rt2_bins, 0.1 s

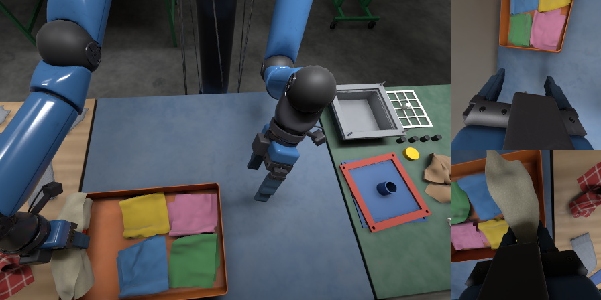R 760 -323 156, 16 2 -99, 12 -99 0, 43. L 620 110 253, 47 -24 -85, -88 -5 -47, 85. Base. Camera 738 10 704, -39 5 -92, 0 100 6

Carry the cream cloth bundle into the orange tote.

0 128 128 128 128 128 128 145 128 128 128 128 128 128 23 128 128 128
